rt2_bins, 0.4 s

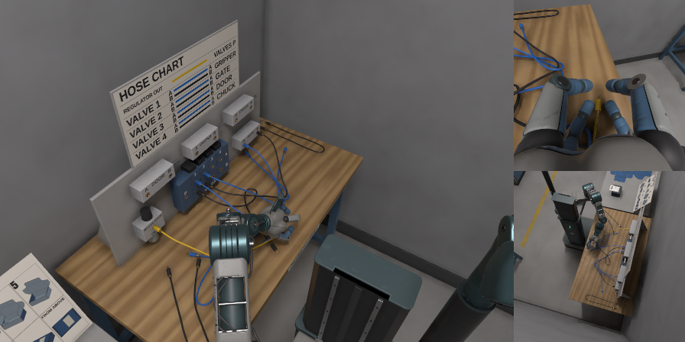R -455 -330 70, -79 19 -59, 57 59 -57, 38, tips 0 -29 157, 29 0 157, 0 29 158, -28 0 158. Base. Camera 356 40 1146, -62 -39 -69, -54 84 1

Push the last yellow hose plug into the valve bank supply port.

0 128 126 103 129 129 114 193 128 128 128 128 128 128 128 128 128 128 128 128 128 128 128
